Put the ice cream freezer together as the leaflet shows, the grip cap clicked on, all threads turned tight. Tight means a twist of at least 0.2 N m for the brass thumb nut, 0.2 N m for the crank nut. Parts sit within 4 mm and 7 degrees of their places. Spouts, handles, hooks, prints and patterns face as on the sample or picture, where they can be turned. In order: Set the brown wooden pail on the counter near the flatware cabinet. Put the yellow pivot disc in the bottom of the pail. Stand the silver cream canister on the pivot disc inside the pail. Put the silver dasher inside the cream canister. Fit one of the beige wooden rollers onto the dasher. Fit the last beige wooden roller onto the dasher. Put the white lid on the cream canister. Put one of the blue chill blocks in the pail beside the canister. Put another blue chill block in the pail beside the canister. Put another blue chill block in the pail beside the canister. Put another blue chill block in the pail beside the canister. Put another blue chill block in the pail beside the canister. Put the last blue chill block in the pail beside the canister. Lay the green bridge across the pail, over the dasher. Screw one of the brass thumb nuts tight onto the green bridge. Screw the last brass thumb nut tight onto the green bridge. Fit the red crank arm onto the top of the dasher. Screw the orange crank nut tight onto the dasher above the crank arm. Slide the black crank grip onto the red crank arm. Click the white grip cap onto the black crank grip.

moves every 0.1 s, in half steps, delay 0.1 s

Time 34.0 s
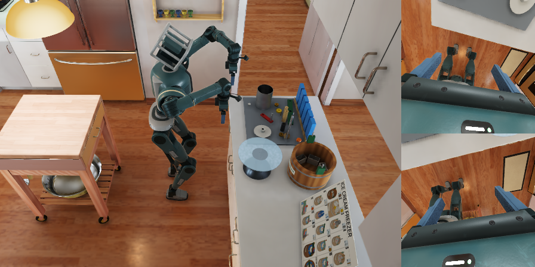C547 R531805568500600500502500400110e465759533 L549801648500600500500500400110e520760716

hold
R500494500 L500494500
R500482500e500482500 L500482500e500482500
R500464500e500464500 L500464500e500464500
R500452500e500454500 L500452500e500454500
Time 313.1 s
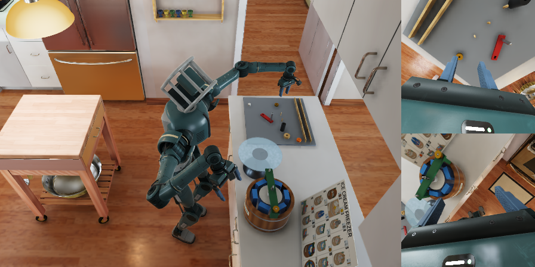C547 R534787432539591485438515423110e457784422 L640836651500600499419499441044e566787655

L491578550500420500500
L492582548500426500500
L494582540500438500500
L495576529498452499500
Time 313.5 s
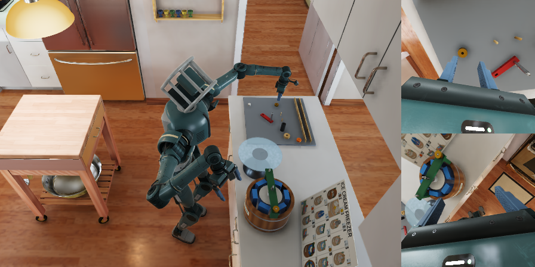C547 R534787432539591485438515423110e457784422 L638854661500600499464499407044e563793658

L497556514499474497500
L498538508501488498500
L499516502
hold
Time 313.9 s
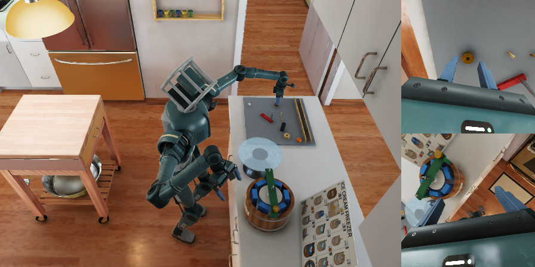C547 R534786432539591485438515423110e457784422 L638865664501600499482499402044e563797659

hold
hold
L502508501
L502518501
L500530500499502502500
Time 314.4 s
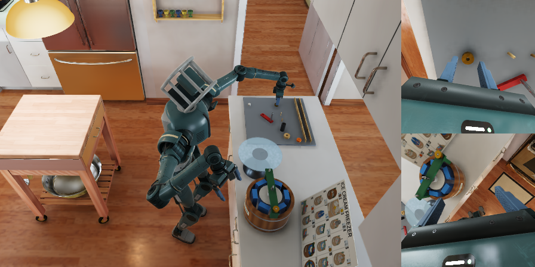C547 R534787432539591485438515423110e457784422 L638865664501600499481499402044e563798659

L500534500
L500530500
L500520500e505500496
hold
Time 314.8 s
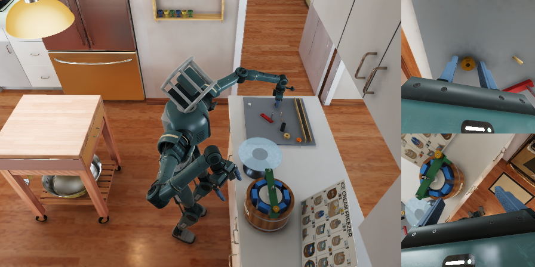C547 R534787432539591485438515423110e457784422 L638872664500600498480499402044e565801657

hold
L500500500
L500502500500500500477
hold
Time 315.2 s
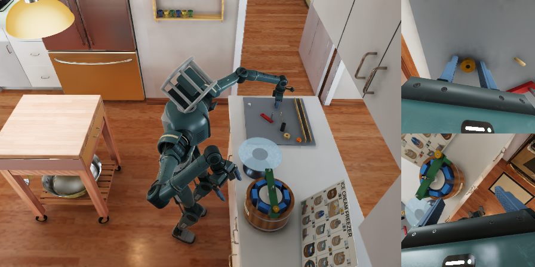C547 R534786432539591485438515423110e457784422 L638873664500600499480499402044e565800657

L500500500
hold
hold
hold
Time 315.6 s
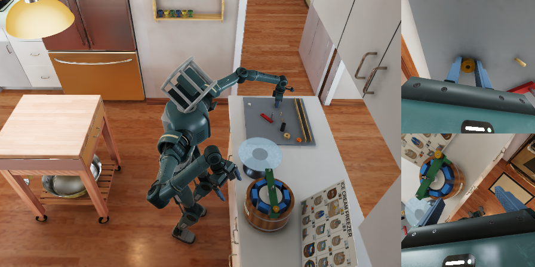C547 R534787432539591485438515423110e457784422 L638873664500600499480499402029e565800657

hold
L500500500500500500490
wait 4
L499486490500498500500
L497472476500494500500
L494456449500488500500
L490448422500484500500
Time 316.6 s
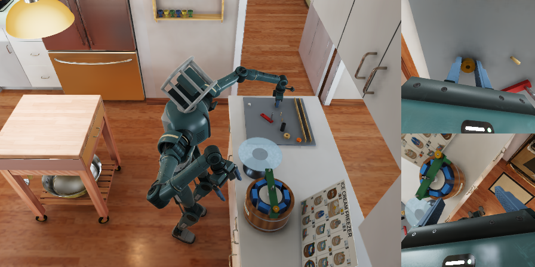C547 R534787432539591485438515423110e457784422 L638870662500600499482499402029e564799658

L485446406500480500500
L484450400500478500500
L483452397500476500500e502478496
L482456399499476502500e507478490
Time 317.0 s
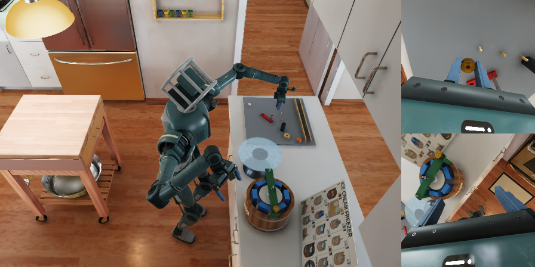C547 R534787432539591485438515423110e457784422 L635859643501600499496499400029e562794660

L479456397499476502500e512480486
L478458395498476499500e514480483
L476458398498476499500
L476458398499476502500
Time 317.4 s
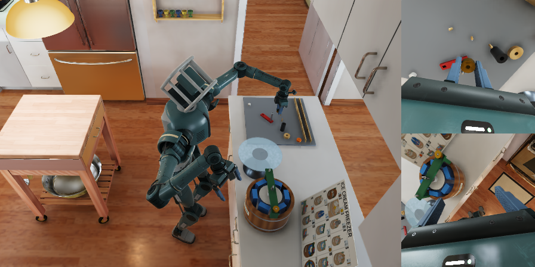C547 R534787432539591485438515423110e457784422 L630850621501600499514499401029e564790658

L474458397499474502500
L472460396500474500500
L469462399500476500500e524472461
L467460398498476499500e525468454
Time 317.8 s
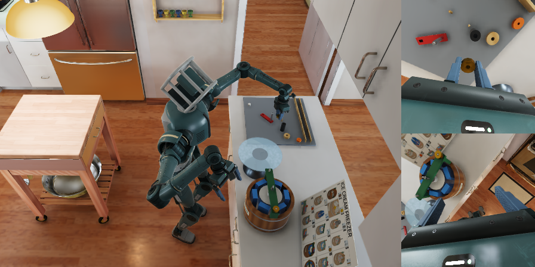C547 R534786432539591485438515423110e457784422 L624841600500600500532500405029e569786651

L468460400498476499500e524470452
L467460402499476502500e525472445
L463462400499476502500e524470440
L463462400500476500500e518470437
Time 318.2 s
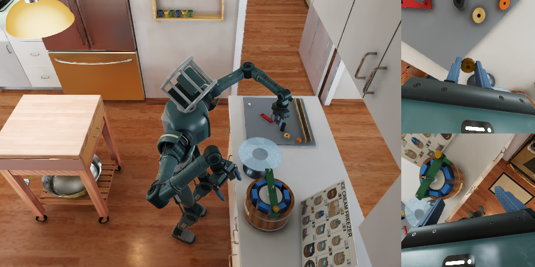C547 R534786432539591485438515423110e457783422 L617832578500600500548500412029e574779640

L461462401498476499500e516470433
L460462403497476501500e512470432
L459462405499476502500
L457464404500476500500
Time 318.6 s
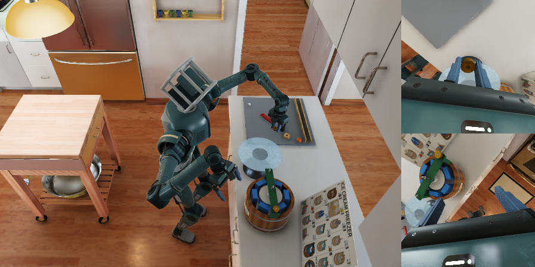C547 R534787432539591485438515423110e457784422 L608824556500600499563499422029e578772626

L454464400500474500500
L452468403500474500500
L453470406498476499500e491470420
L454476413498478499500e487472423
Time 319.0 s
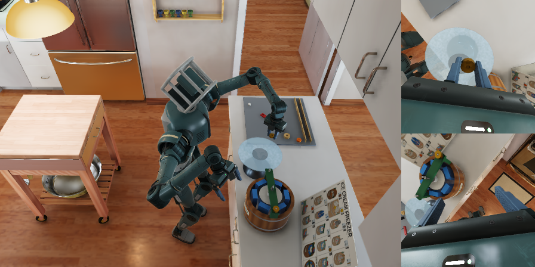C547 R534787432539591485438515423110e457784422 L598817536500600500577500436029e578767608

L464488433500484500500
L477500458500490500500
L490502481
hold
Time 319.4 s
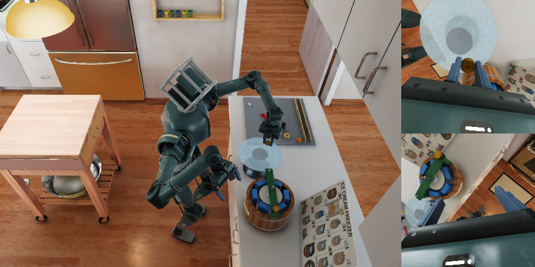C547 R534787432539591485438515423110e457784422 L590814521500600500584500446029e576763595

hold
L500500500
hold
B501495506
L500500500500498500500 B504488517
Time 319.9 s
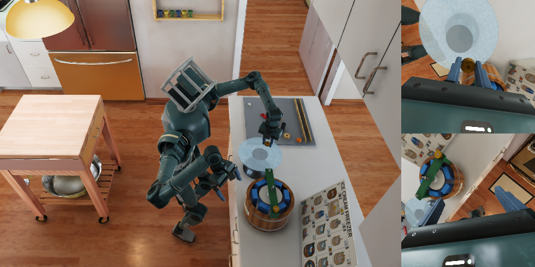C547 R534787432539591485438515423110e457784422 L590814520500600500584500446029e576763594

B507479529
B509474536
B510471540
B510472539
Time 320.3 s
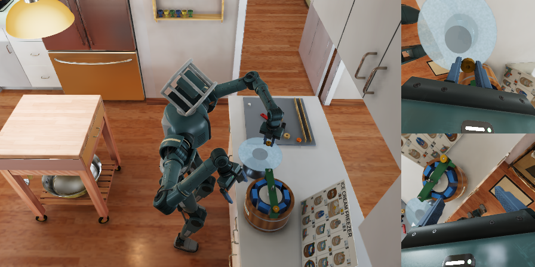C547 R543786429540591488444515419110e467784413 L592814521500600500588500453029e573763594

B509474536
B507481526
B504490515
hold
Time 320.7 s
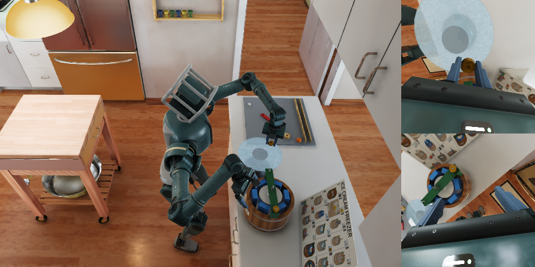C547 R556787425541591493453515413110e482784401 L595814521500600500593500463029e568763592

hold
hold
hold
hold
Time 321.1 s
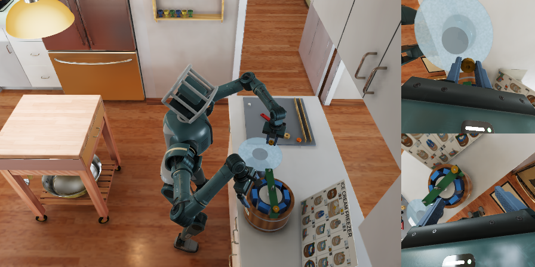C547 R557786425541591493453515413110e483784401 L595814522500600500593500463029e568763592

hold
hold
L498494487500498500500
L496488470500494500500
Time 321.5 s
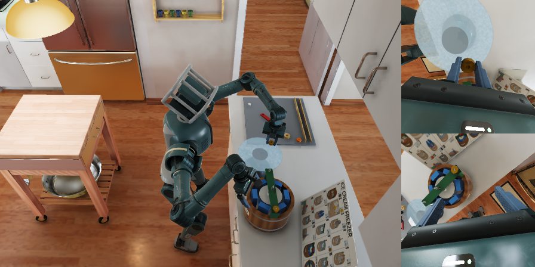C547 R557786425542591493453515413110e483784401 L595814522500600500593500464029e568763592

L490488442500488500500
L486494417500482500500
L485502403500480500500
L485508398500478500500e480508398
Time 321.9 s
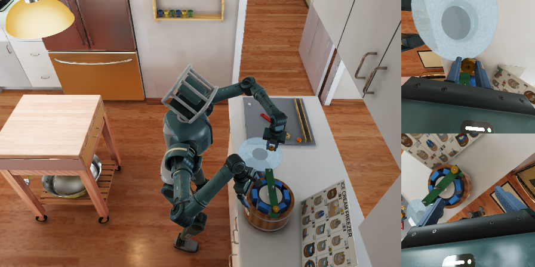C547 R557786425541591493453515413110e483784401 L593812508500600500596500473029e567763581

L484510400500478500500e474512397
L486510408498480499500e472518405
L488510430498486499500
L493510458498490499500
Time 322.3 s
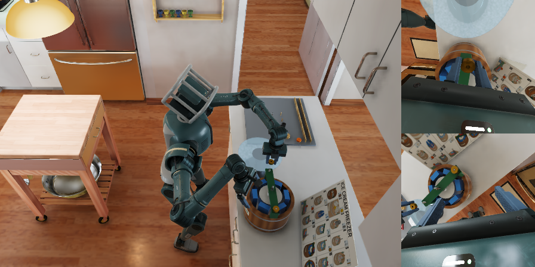C547 R557787425542591493453515413110e483783401 L589814487500600500599500488029e562766559

L498506483
L500502496
hold
hold
L498504499501502498500
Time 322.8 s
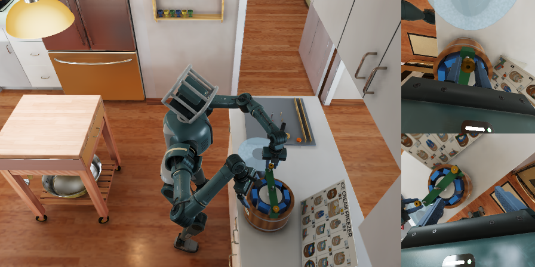C547 R557787425541591493453515413110e483784401 L589815484500600500600500491029e560768553

L496510498
L496514498
L500514500
L502516501
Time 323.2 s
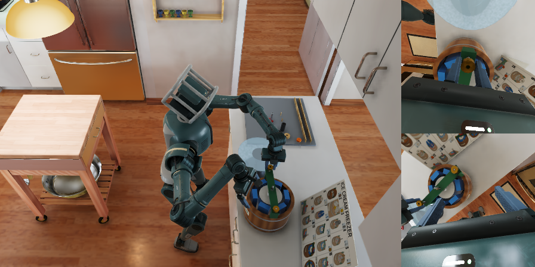C547 R557787425541591493453515413110e483784401 L588818483501600500600499490029e560768553

L500516500
L500516500
L500514500
L500508500
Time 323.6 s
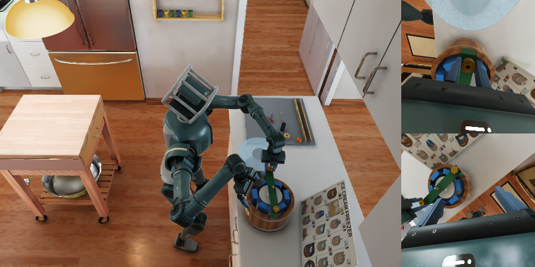C547 R557787425542591493453515413110e483784401 L588821483501600500600499491029e561770553

hold
L500502500
hold
L500502500500504500500
L500502500500518500500
L500502500500538500500
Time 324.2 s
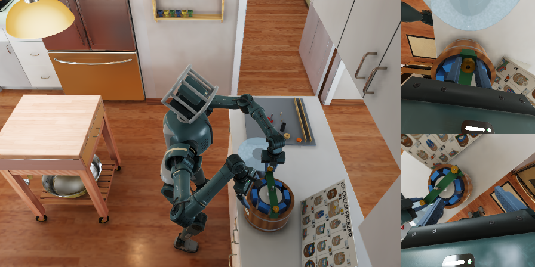C547 R557787425542591493453515413110e483784401 L588821483501600500599499488029e561770554

L500502500500568500500
L500502500500592500500e501506498
L500502500503606499500
L498502499503612499500
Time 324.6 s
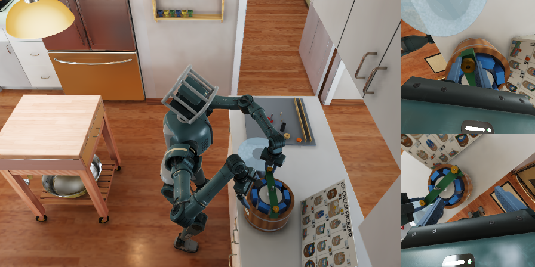C547 R557787425541591493453515413110e483784401 L589821483501600500579499438029e562772554

L498502499502612501500e506508501
L498502499502614501500
L498502499502612501500
L498502499502612501500e501508498
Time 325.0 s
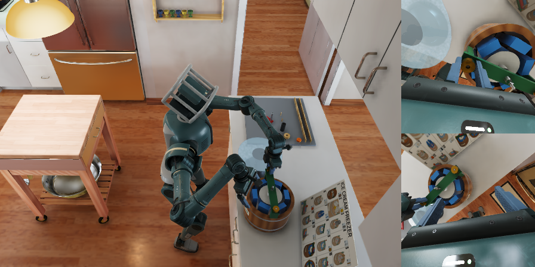C547 R557786425541591493453515413110e483783401 L589821483501600500508500400029e563773554

L498502499502610501500
L498502499503610499500
L497502501503610499500
L497502501503610499500e499504497
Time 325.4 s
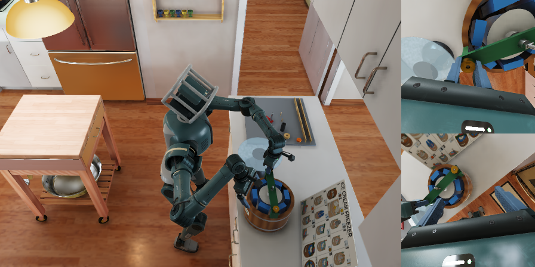C547 R557787425541591493453515413110e483784401 L589822483501600499433500426029e564776554

L497502501503612499500
L497502501503612499500
L499502502504612497500e500504496
L499502502504612497500
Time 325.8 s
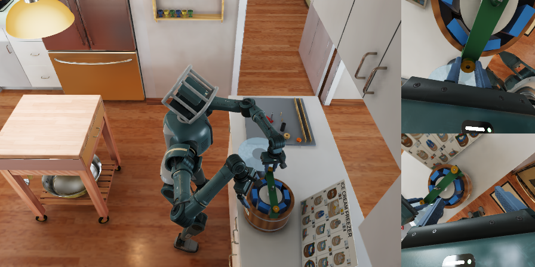C547 R557787425542591493453515413110e483784401 L588822483500600499400500500029e564777554

L499502502503610499500
L499502502501612498500e504504502
L499502502501612498500
L499502502503612499500
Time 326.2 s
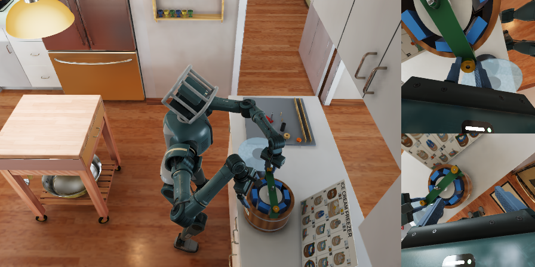C547 R557786425542591493453515413110e483784401 L588822483500600500432500573029e564778553

L499502502501610498500e502504501
L499502502501610498500
L500502500503612499500
L502502501502612501500e503504499
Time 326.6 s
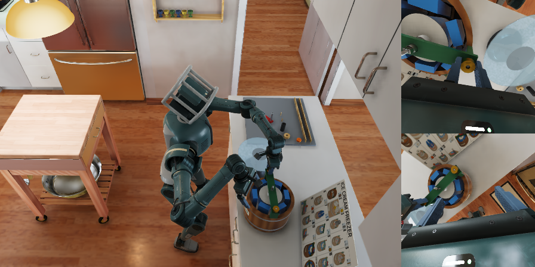C547 R557787425541591493453515413110e483784401 L588822483501600500506500600029e565779554

L502502501502610501500
L502502501503602499500
L500502500503580499500
L500502500503554499500
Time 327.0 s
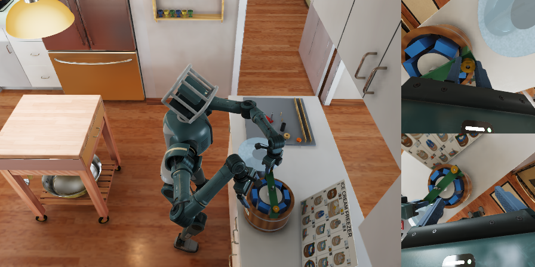C547 R557787425541591493453515413110e483783401 L588822483500600500574500567029e565781554

L500502500501528498500
hold
hold
L500502500503498499510
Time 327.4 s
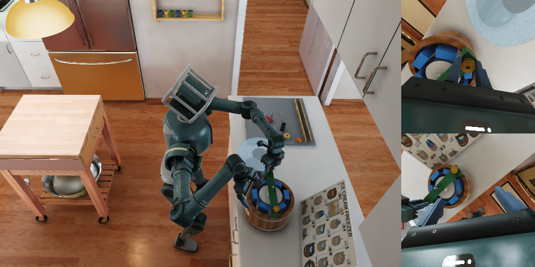C547 R557787425541591493453515413110e483783401 L588822483500600500585500552029e566781554

hold
hold
hold
L500500500498498499500
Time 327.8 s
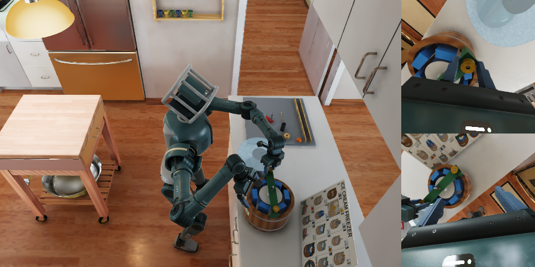C547 R557787425541591493453515413110e483783401 L588822483501600501585499553039e565781553

L500500500498484499500e499492502
L500500500500464500500
L500498500500436500500
L501498498500414500500
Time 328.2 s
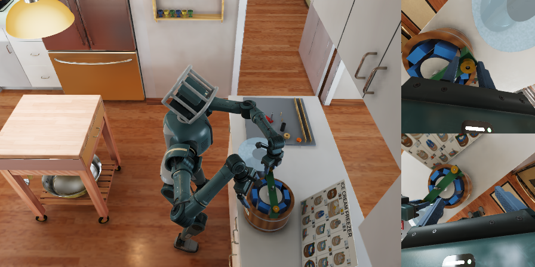C547 R557786425542591493453515413110e483784401 L588822483501600500574499568039e565781554

L500500500498402499500e500494500
L500500500498396499500
L500500500498392499500
L500500500499392502500e500494500
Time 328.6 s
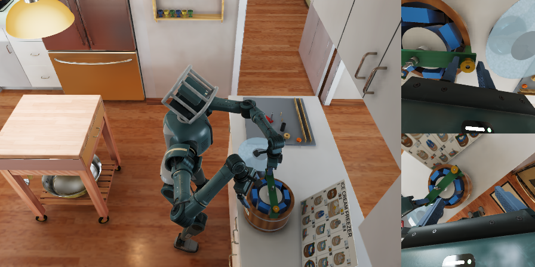C547 R557786425542591493453515413110e483784401 L588822483501600500509500600039e565780554

L500500500499394502500
L500500500500394500500
L500502500500394500500e497494501
L500500500498394499500
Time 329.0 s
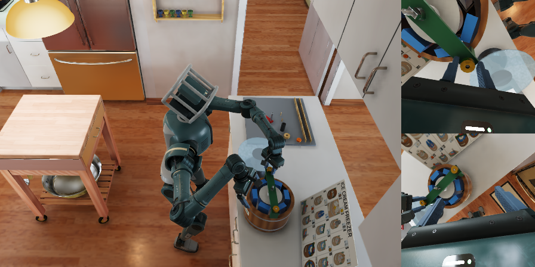C547 R557787425541591493453515413110e483783401 L588822483500600500436500577039e565779554

L500498500498392499500
L500500500500394500500e496494498
L500500500500394500500
L500500500500394500500
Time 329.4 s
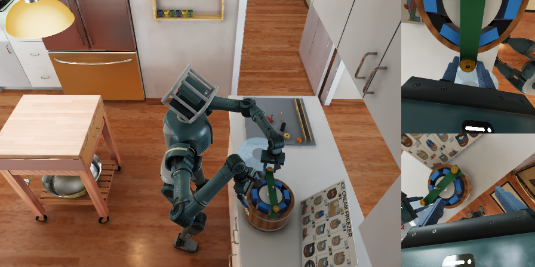C547 R557787425541591493453515413110e483783401 L588822483501600500400501509039e564778554

L500498500498394499500e496492500
L500500500498394499500
L500500500498394499500
L500498500499394502500e498490499
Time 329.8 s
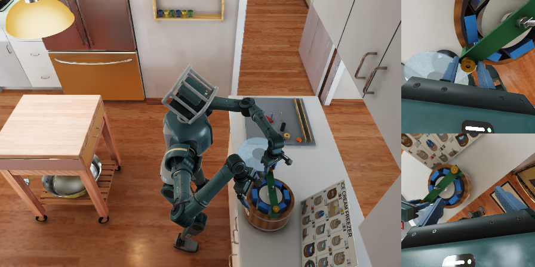C547 R557786425542591493453515413110e483784401 L588822483501600500423501436039e564776554

L500500500499394502500
L500500500498396499500
L500502500498394499500e496490500
L502500501500392500500
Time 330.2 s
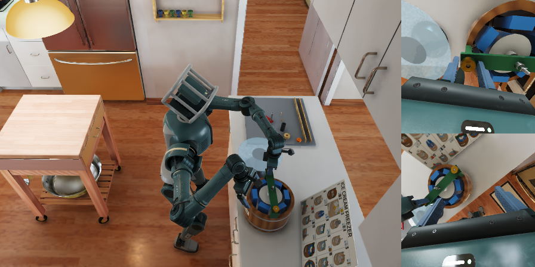C547 R557787425541591493453515413110e483783401 L588822483501600500491500400039e563775554

L500498500500392500500
L500498500498394499500
L500500500498394499500e497488501
L500500500500394500500
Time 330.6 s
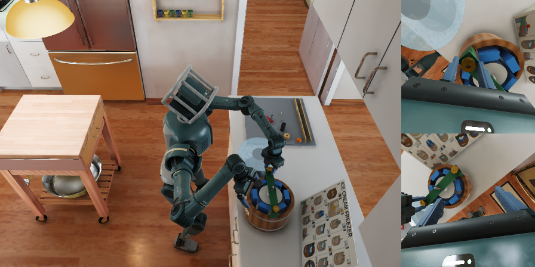C547 R557786425542591493453515413110e483784401 L588822483501600500565499424039e562773554

L501500498500396500500
L500500500498402499500e496488500
L500500500498424499500
L500500500500452500500
